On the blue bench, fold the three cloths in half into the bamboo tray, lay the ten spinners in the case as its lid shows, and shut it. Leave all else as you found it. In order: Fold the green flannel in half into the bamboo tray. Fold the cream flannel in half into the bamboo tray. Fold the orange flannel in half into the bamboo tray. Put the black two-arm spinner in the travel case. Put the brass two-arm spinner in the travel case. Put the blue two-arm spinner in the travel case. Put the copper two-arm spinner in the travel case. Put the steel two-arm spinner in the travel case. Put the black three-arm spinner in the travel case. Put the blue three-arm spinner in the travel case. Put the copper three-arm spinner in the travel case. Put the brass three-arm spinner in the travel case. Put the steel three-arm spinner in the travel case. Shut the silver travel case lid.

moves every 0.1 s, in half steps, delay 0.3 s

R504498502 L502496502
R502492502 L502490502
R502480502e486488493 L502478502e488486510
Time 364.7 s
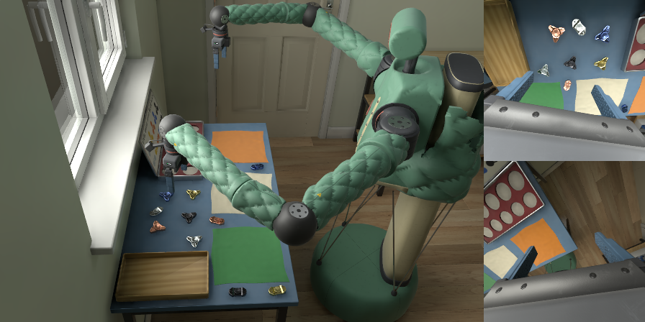C539 R485726711500600500525500597110e597687770 L455750530500600500525500597110e547709444

R502464500e488470492 L504462500e490468510
R504450500e488460492 L504448500e488458510
R504442502e486458491 L504442500e486458513
R502442502e486458491 L502442502e486458513
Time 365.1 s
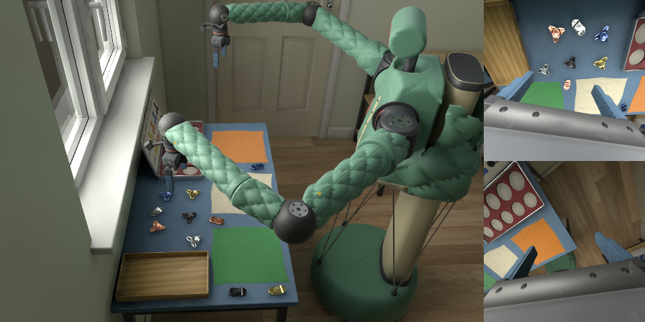C539 R485723711500600500525500597110e597685770 L454747530500600500525500597110e547708444

R502454502e486462491 L502452502e486460513
R502462502e486468493 L502460502e488466512
R502460502e488466492 L502458502e488464512
R504466500e488468492 L502464502e488466510
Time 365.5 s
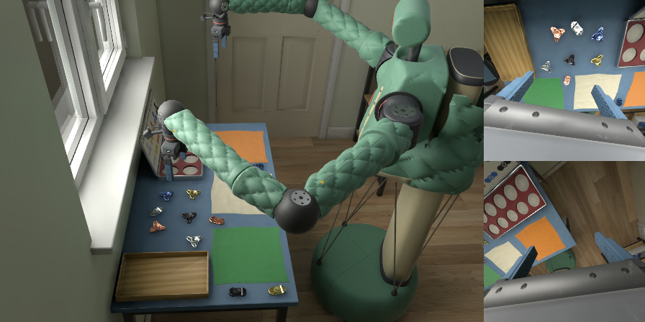C539 R485711711500600500525500597110e597673769 L455735530500600500525500597110e547695444

R504480500e488480492 L504478502e488476510
hold
R502498502
hold
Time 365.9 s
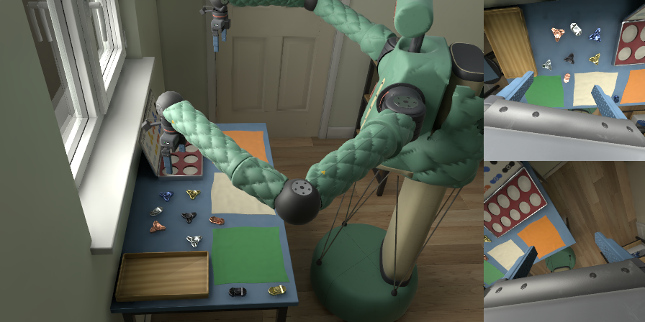C539 R485704711500600500525500597110e597666769 L455728530500600500525500597110e547688443

hold
hold
B500503501
B501510502
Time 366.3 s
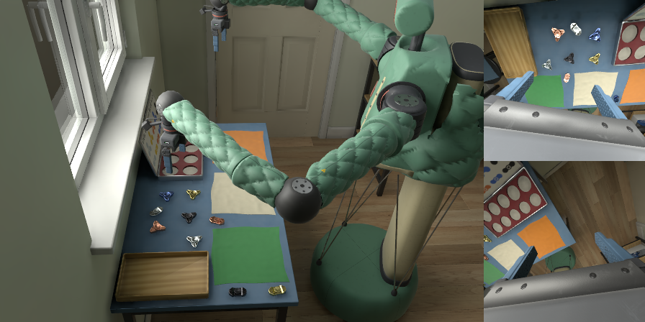C539 R485705711500600500525500597110e597666769 L455729530500600500525500597110e547688444

B502519503
B502527505
B502535507
B503542508
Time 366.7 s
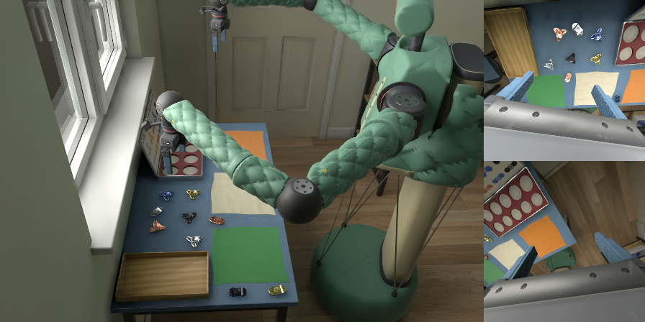C539 R484704709500600500525500597110e596665767 L454728527500600500525500597110e547688441

B504549510
B504552511
B504556512
B504558512
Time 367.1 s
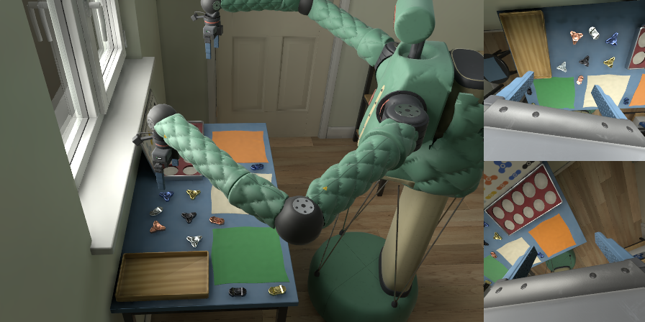C539 R475704685500600500522500598110e585665747 L450728503500600500522500598110e545688419

B504557511
B504557512
B504553511
B504548510
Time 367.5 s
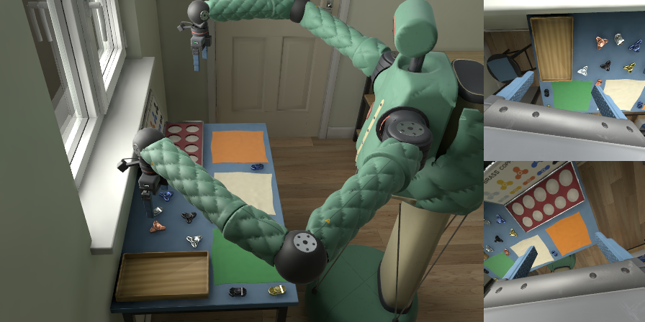C539 R466704659500600500519500598110e576665727 L446729476500600500519500598110e543688399

B503543509
B503536507
B502528506
B502519504
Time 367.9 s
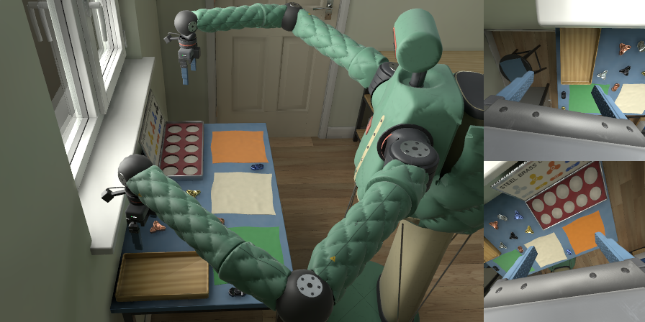C539 R456704629500600500516500599110e563666698 L443729446500600500516500599110e542687368

B501510502
hold
hold
hold
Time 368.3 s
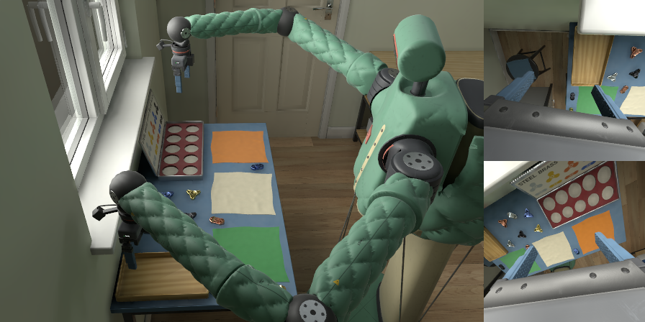C539 R453704618500600500515499599110e559666689 L442729435500600500515500599110e542687359

hold
R504498496 L502500498
R508502492 L506500504
R516506487500500502497 L510500512500500502497
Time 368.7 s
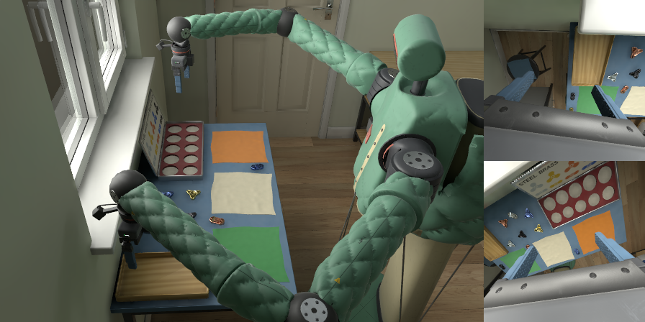C539 R453704618500600500515500599110e558665688 L442728435500600500515500599110e542688358

R529514473500498504500 L515506519500498504500
R541522460500496504494 L521510525500496506494
R550528448500496506500 L527516531500496506500
R554532438500496506496 L527518533500496506490
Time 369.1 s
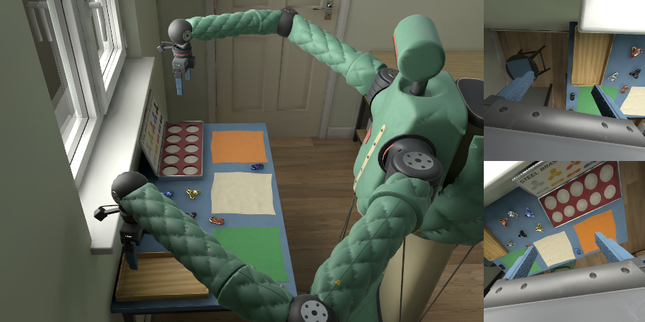C539 R456706614499600500514500599109e559666689 L443730437499600500514500599110e543688358

R556536434498496506500e492516496 L529520535500496506500
R556536436498496506497e492514496 L529520535500496506497
R558534438500496506500e490514494 L529520537500498506500
R560536434500496506497e486514491 L529520537500496508497
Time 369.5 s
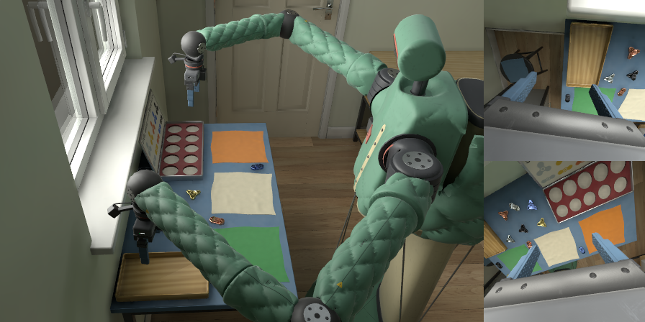C539 R467714601494600501511500599100e560669690 L449734443494600500511500599100e544690357

R556534436498496506500 L527520535500496508500
R556534436498496506497 L529520535500496506497
R558534436500496506500 L529520537500496506500
R558534436500496506497 L529518537502496506497
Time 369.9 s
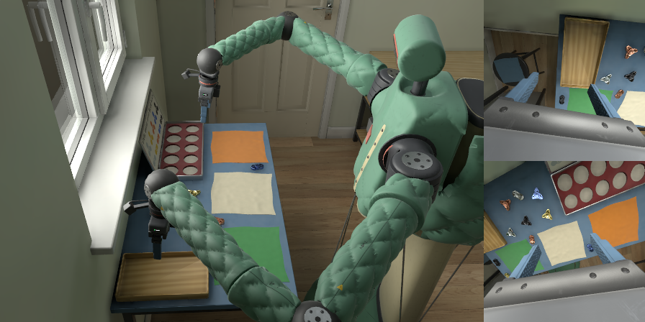C539 R478722587489599501508500600094e559671689 L454739451489599500508501600094e545692356

R558536434500496506500e471514477 L529518535502496508500e492506508
R558534436500496508496e469514475 L529520535500496508496
R558534436498496508500e467514469 L529520535500496506500
R560536434498496506497 L531520537500496506497
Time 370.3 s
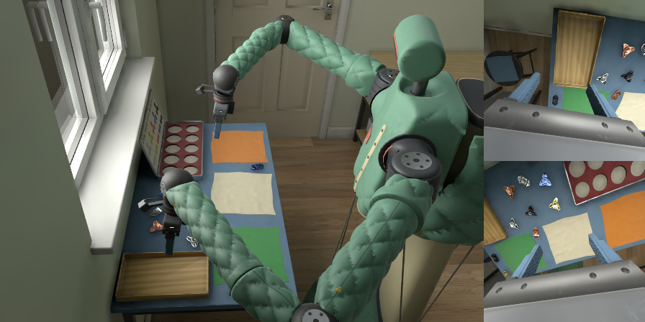C539 R490730573484599501505500600088e554674686 L460744458484599500505500600088e545693356

R556536436500496506500 L531520537500496506500
R558534434500494506497 L529520537500496508497
R558534436500496506500 L527520535500496508500
R558534436498496506497 L529520535500496506497
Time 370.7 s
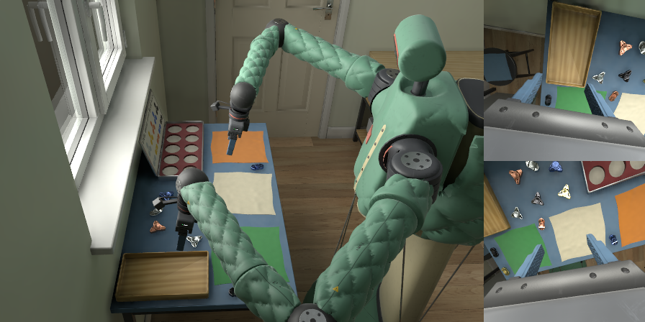C539 R502738558479598500502500600081e547676679 L467750466479598500502501600081e544695358

R558534434498496506500e454522446 L531520537500496506500
R558534434500496508497 L531520537500496506497e481514517
R558536434500496508500 L529520535500496508500e483512515
R555536432500496506495 L529522535500496508495
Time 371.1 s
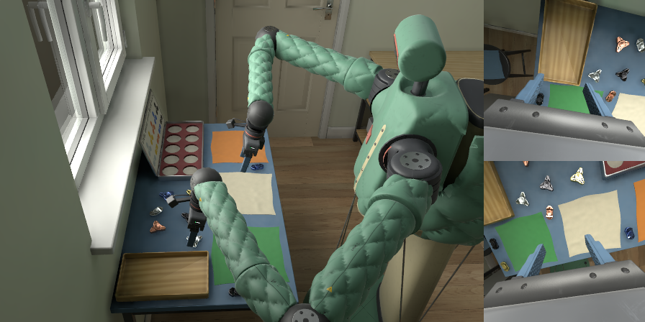C539 R514746544475597499499500600075e537680669 L472755473474597499499501600075e541698360

R552542436500496506500 L529528535500498506500
R544546436498496508496 L525532533500498506496
R538552435498498506500 L525538531500500508500
R532554435500500506495 L525544529500500508495
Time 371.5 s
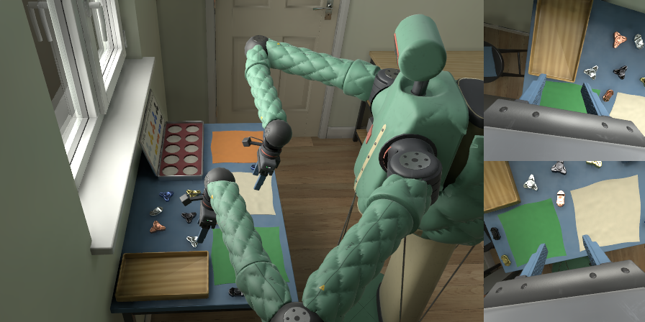C539 R524753531470595500497499600067e529683657 L478759479470595499496500600067e539700362

R530558435500500508500e465548415 L523546527500500508500
R530560435498500508495e471550417 L523548527500500506495e483528523
R528556437498500508500e477552419 L523548527498500506500e483526521
R528556437498500508496e481554419 L523546527498500508496e485530523
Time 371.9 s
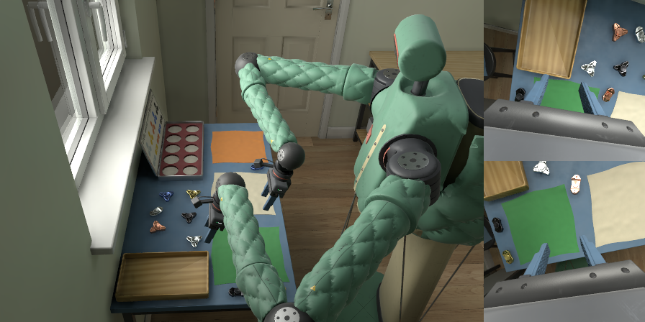C539 R532767515465594499496499600058e518696634 L483770486464593499496500600058e536707366

R526552443498500506500e487550426 L523542525500500508500
R524546451500500506500 L519536521500500506500
R517530465 L515526515500500504500
R511516480 L510512510
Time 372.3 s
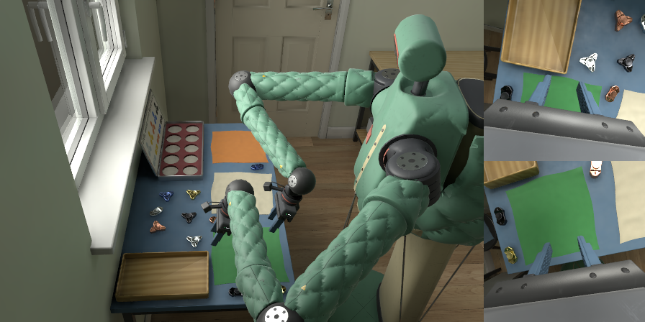C539 R537780501460592499496500600049e513706616 L487781491459591498495500600049e533713370

R506508492 L506504506
hold
L502498502
hold
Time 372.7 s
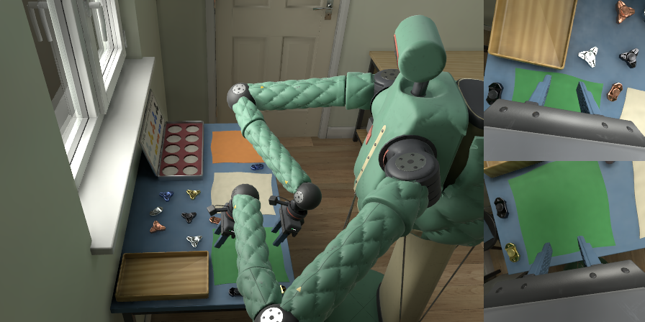C539 R539785496458591499496499600049e512711608 L489785493458591498495500600049e532716372

hold
hold
R504496502 L502494502
R504494502 L504494502
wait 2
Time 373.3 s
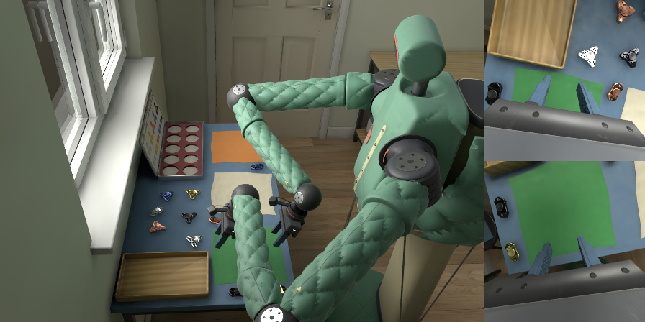C539 R539785496458591499496499600049e512711608 L489785493458591498495500600049e532716372

L502496500
hold
R504500502 L502500502
R504506502 L502506502
R504516502498500502500 L504516502
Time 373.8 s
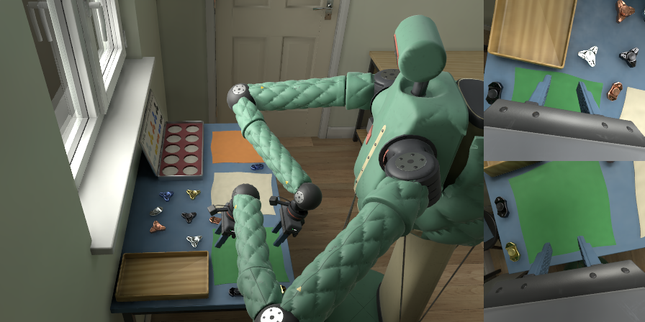C539 R539785496458591499496499600049e512711608 L490785493458591498495500600049e532716372

R504528502 L504526502
R504538504e504518502 L504536500e500514506
R504544504500498500500 L506544500
R506546504 L506546500498500502500
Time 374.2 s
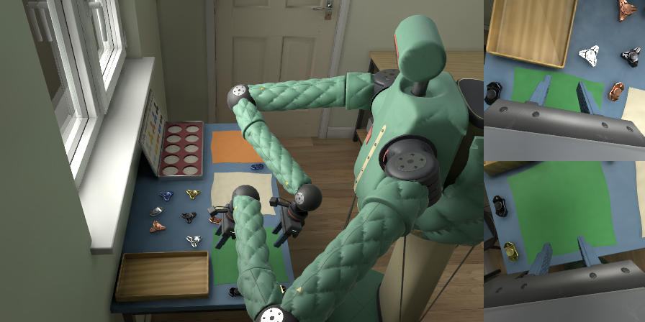C539 R540787496458591498496500600049e513713608 L490787493458591498495500600049e532717372

R506542504 L506542500
R504530502 L504530502
R504522502 L504522502
R504512502 L502510502
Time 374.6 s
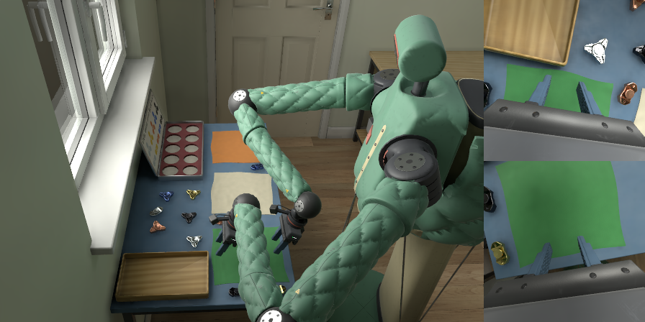C539 R540796496458591498495500600049e514718608 L491796493458591498495500600049e532721373

Re500496500
hold
hold
hold
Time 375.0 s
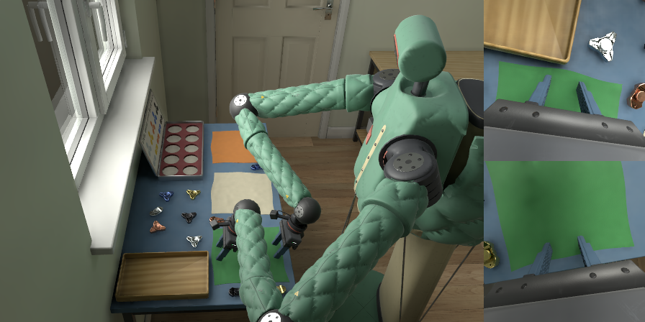C539 R541802496458591498495500600049e515721608 L491802493457590498495500600049e533724373

R500498502
R500500502 L502500502
R500502502 L500502500
R500502500 L500502500
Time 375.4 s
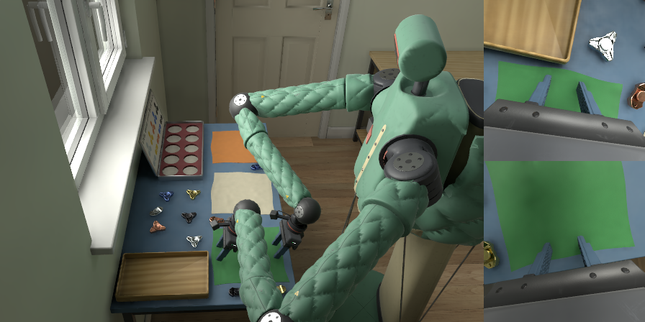C539 R541802496458591498495500600049e514721608 L491802493457590498495500600049e533724373

R500502500 L500502500
R500502502 L500502502
R500502502 L500502502
R500502502 L500502502
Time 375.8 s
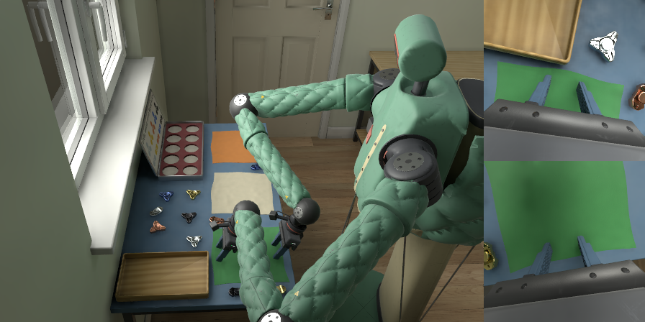C539 R540803496458591498495500600049e515721608 L490803493457590498495500600049e533724373

R500502500500500502497 L500502502
R500502500500500502496 L498502500500500500497
R500502502500500500508
R500502502500500500510
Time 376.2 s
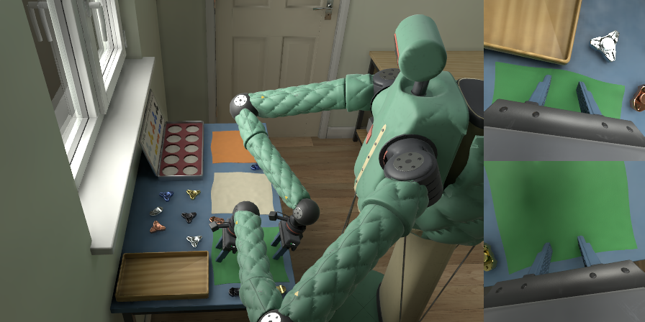C539 R540803496457590498495500600049e515722608 L490803493457590498495500600049e533725374

R500502502
R500502502500500500490
hold
hold
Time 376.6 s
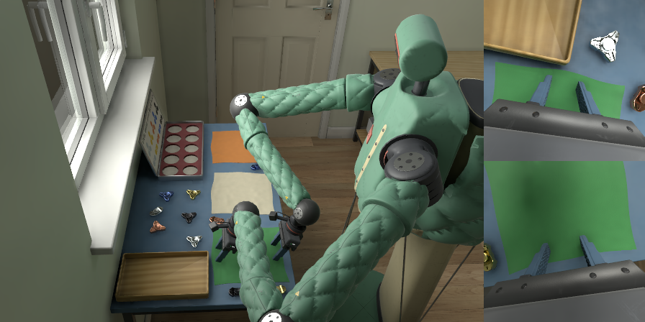C539 R540803496457590498495500600057e515722608 L490804493457590498496500600046e533725374

hold
hold
hold
R502502500500500500494 L500502502500500500496
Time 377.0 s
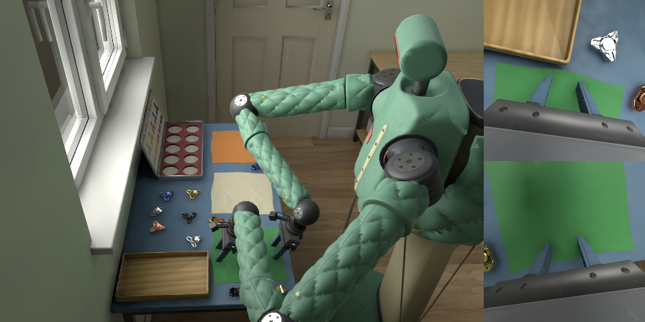C539 R540803496457590498495500600048e515722608 L490804493458590498496500600046e533725374

hold
hold
hold
R500502502500500500496 L500502500500500500495
hold
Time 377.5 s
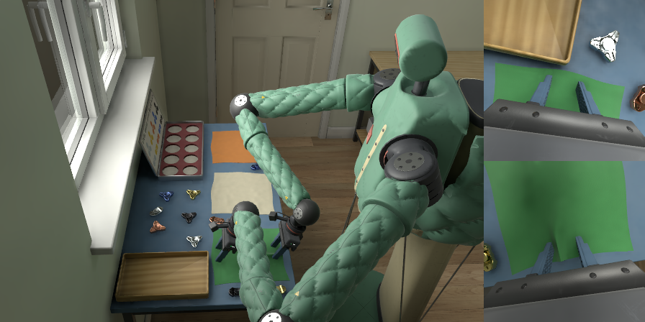C539 R540803496457590498495500600043e515722608 L490804493458591498496500600043e533725374

R502502502500500500495 L500502500500500500495
hold
R502502502500500500495 L500502502500500500495
hold
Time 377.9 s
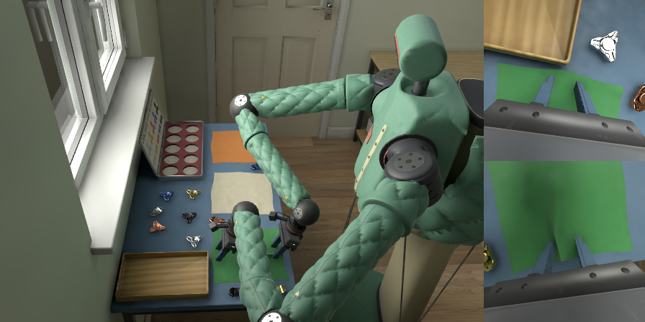C539 R540803496457590498495500600036e515722608 L490804493458591498496500600035e533725374

R500504502500500500495 L500502502500500500495
hold
R502502502500500500494 L500504500500500500495
hold
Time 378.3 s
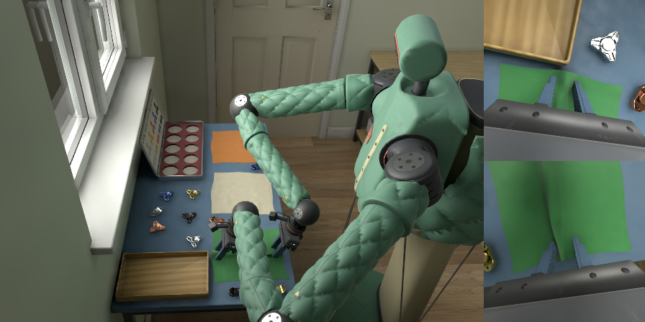C539 R540803496457590498495500600028e515722608 L490804493458591498496500600027e533725374

R502502502500500500496 L500502500500500500495
hold
R502504502500500500494 L500502502500500502494
hold
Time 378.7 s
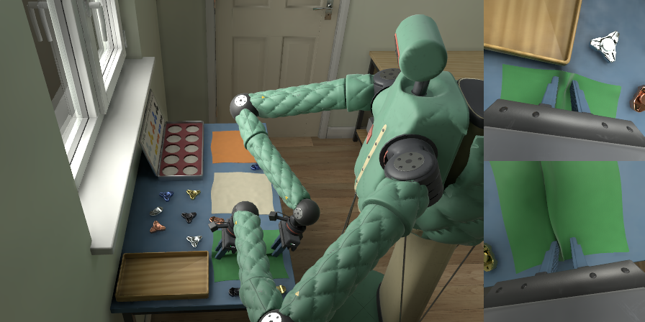C539 R540803496457590498495500600020e515722608 L490804493458591498495500600020e533725374

R502502502500500498496 L502504502500500500496
hold
R502502502500500500496 L502502502500500500496
hold
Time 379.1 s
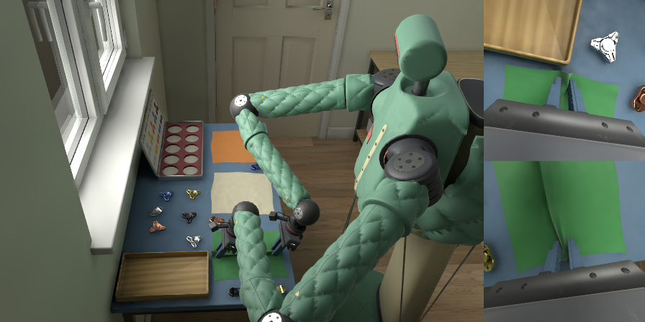C539 R540803496457590498495500600012e515722608 L490804493457590498495500600012e533725374

R502504502500500500497 L500504502500500500497
hold
R502502502
L502502502
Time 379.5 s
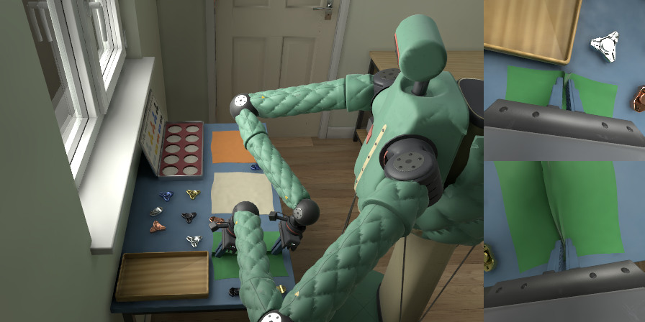C539 R540803496457590498495500600003e515722608 L490803493457590498495500600005e533725374

hold
R502504502500500500490 L500504500500500500490
hold
R502502502 L500502500
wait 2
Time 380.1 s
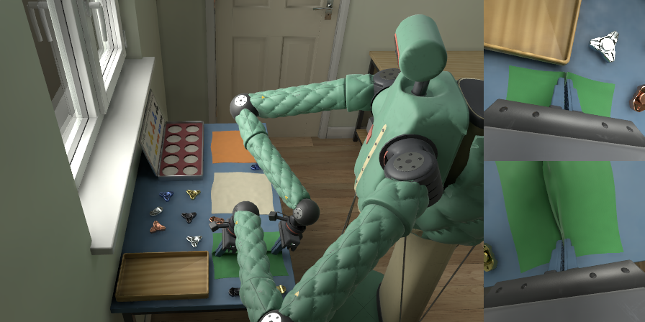C539 R540803496457590497495500600003e515722608 L490803493457590498496500600003e533725374

R502504502 L500504500
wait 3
R502498502 L500498500
R502492502 L500492500
R502482502 L500482500
R502470502 L500472500
R504462502500502498500 L502462502
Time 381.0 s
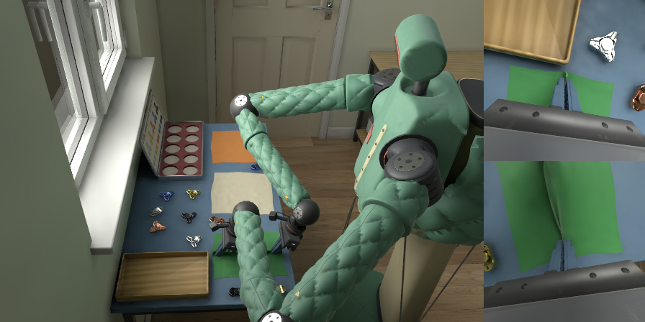C539 R540803496457590498495500600003e515722609 L490803493457590498496500600002e533725374

R504458502e494474502 L502456502500500500500
R502458502e494472502 L502456502
R502458500 L500458502
R502458500 L500458502498500498500
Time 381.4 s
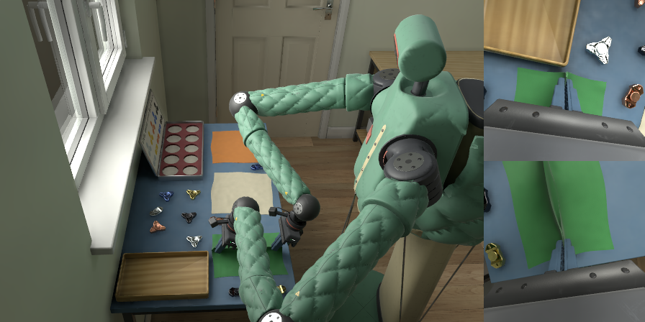C539 R540797496458591498496500600003e514720609 L490797493457590498495500600002e533723373

R500460502 L500458502e492480500
R500460502 L498458502e492478500
R498456502 L498458502
R496456500 L496458502
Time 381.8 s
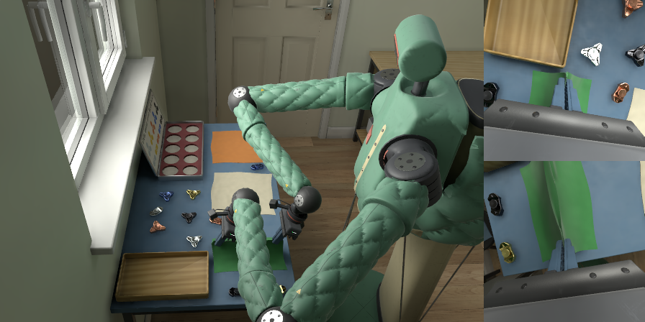C539 R540788496458591498496500600003e513714609 L490788493458591498496501600002e533720372

R496458500e496472506 L496456504
R496458502 L496456504
R496460502 L494458504
R496464502 L494462502
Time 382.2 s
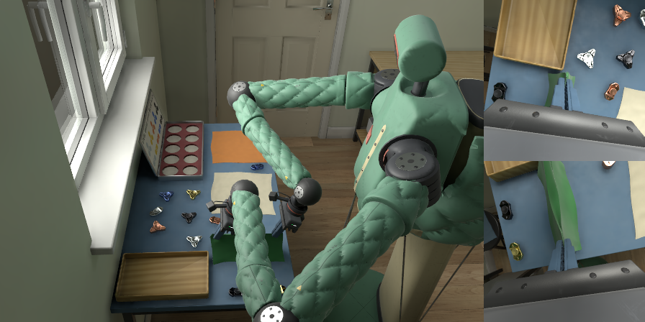C539 R539780496458591498496500600003e512710610 L489780493459591497495501600002e531715372

R498466500 L496468502
R500476500 L498476502
R500484500 L500484502
L500490502
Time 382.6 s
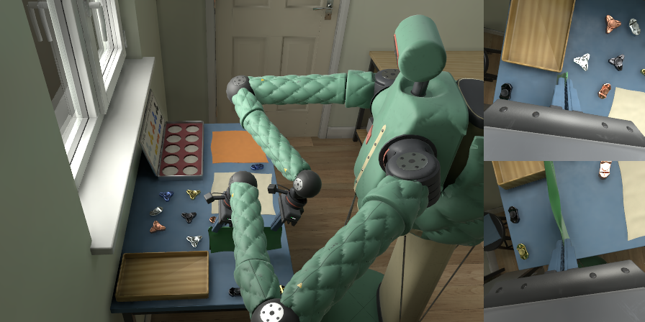C539 R537771496458591498496500600003e512703611 L487771494459591498496501600002e530711372

R502496502
hold
hold
hold
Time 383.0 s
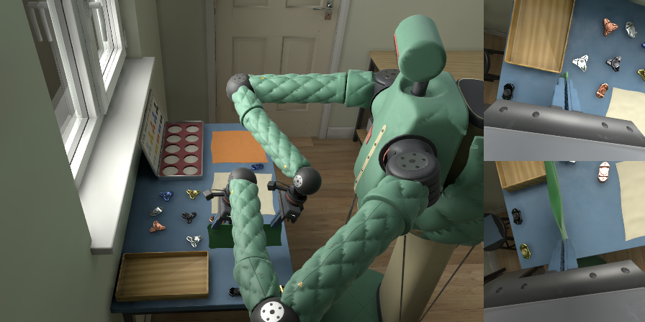C539 R537769496458591498496500600003e512702611 L487769494458591497496501600002e530711372

L502498502
hold
hold
hold
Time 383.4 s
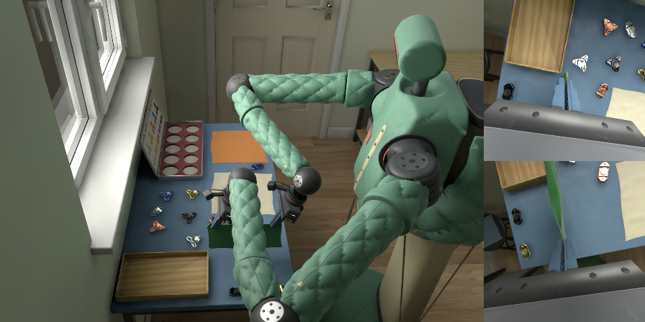C539 R537769496458591498496500600003e512702611 L487769494458591497496501600002e530711372

hold
hold
hold
hold
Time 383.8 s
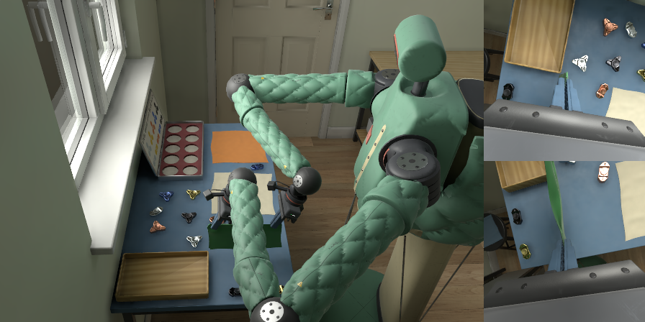C539 R537769496458591498496500600003e512702611 L487769494458591497496501600002e530711372

hold
hold
hold
hold
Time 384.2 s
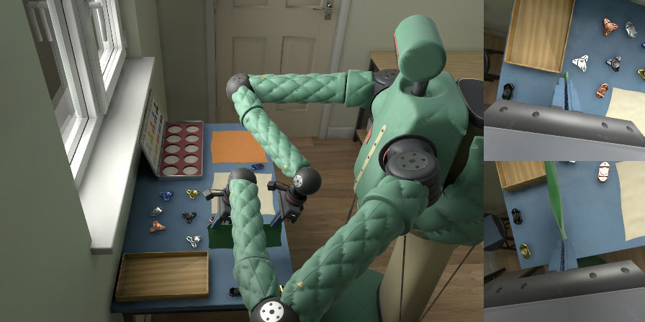C539 R537769496458591498496500600003e512702611 L487769494458591497496501600002e530711372

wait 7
R496496502 L496496502
R488496502 L488496502e496496502
R478496503e500490512 L476494503e494494506
R468494501 L466494501502498502500e496496502
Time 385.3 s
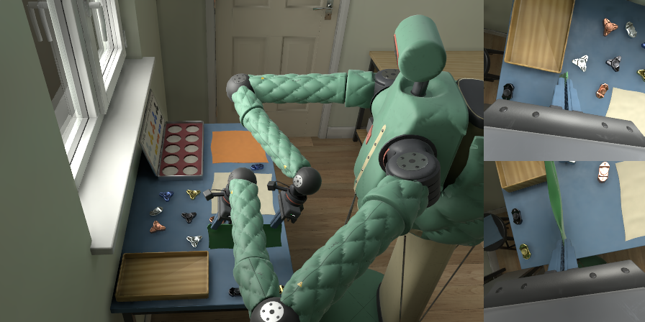C539 R537769496458591498496500600003e512702611 L487769494458591497496501600002e530711372

R456492500 L458492502
R448492502 L450492502
R448494502500500500500 L448492502
R446494500e503488516 L446494500
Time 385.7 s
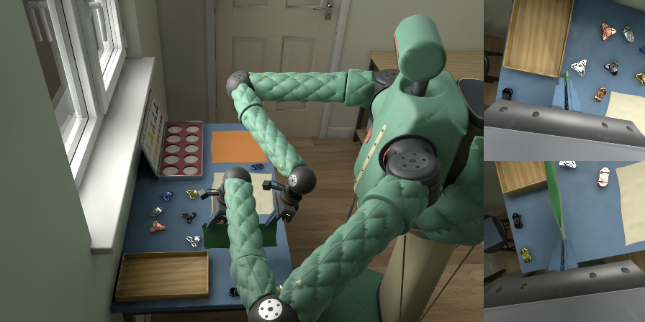C539 R532769496458591498496500600003e512700613 L482769494458591498495500600002e529709373

R448494498 L448494500
R450496498 L448496500
R448498500 L446496498500500502500e487498515
R446498500 L446498498e487496515
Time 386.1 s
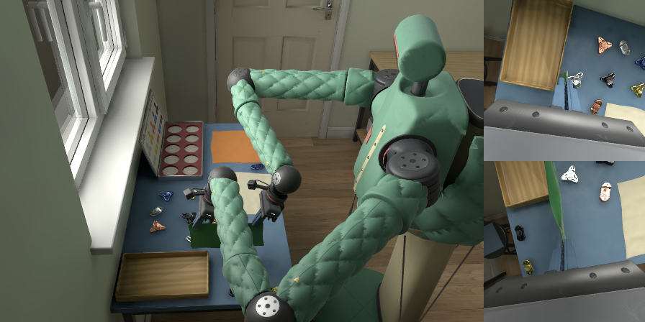C539 R518768496458591498496500600003e512697617 L469768494458591498495500600002e527709375

R448498500 L448496500
R448498500 L448496500
R448498500 L448498498
R448498500e500498500 L448498498
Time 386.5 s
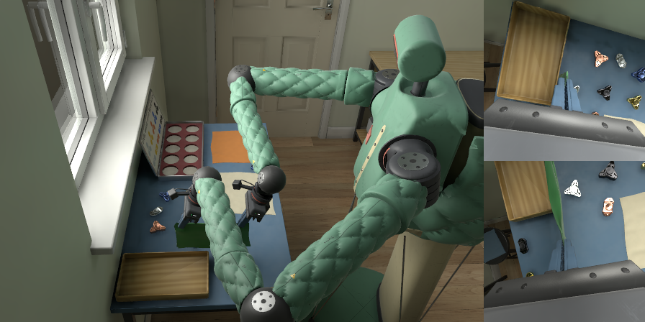C539 R506768496458591498496500600003e513696619 L457768493458591498495500600002e524708378

R446498498e500498498 L446496498
R448496498e500502498 L448496500
R448496500e500504496 L446496500
R448498500e498502492 L448498500
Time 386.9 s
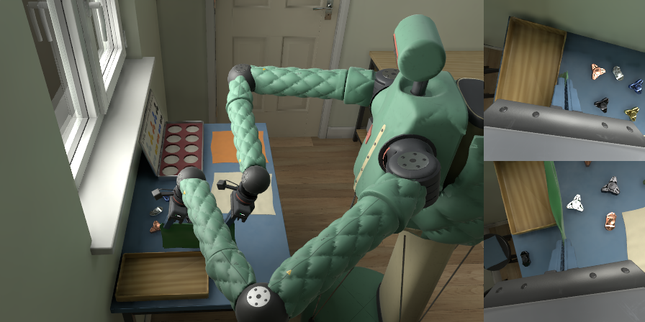C539 R494769496458591498496500600003e513696620 L445768493458591498495500600002e522708381

R448496498 L448494498
R448498498 L448496498e481502525
R452500498 L450498498
R458508498 L456508498
